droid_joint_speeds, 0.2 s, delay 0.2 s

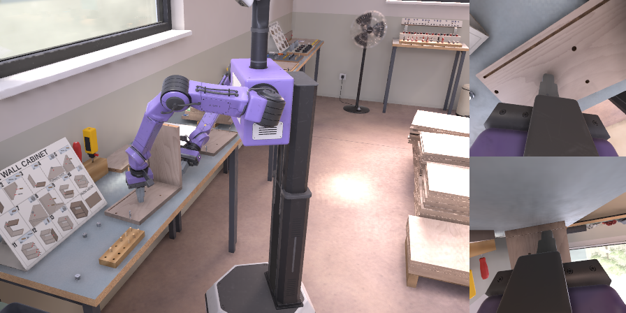R joints -1 69 125 122 13 3 22, 350 -127 836, 48 72 -50, -83 55 0, 0. L joints 106 0 28 84 -36 -30 -19, 507 47 832, 5 -16 -99, -96 -29 -1, 0. Torso joints 828. Base. Camera 372 1486 1663, -15 -90 -42, -99 16 1

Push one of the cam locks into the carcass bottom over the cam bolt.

[-0.15, 0.29, 0.28, -0.14, 0.08, -0.87, 0.13, 0.57, 0.26, 0.05, 0.03, 0.24, 0.04, -0.04, 0.05, 1.00, 0.001, 0.000, 0.000, 0.00]
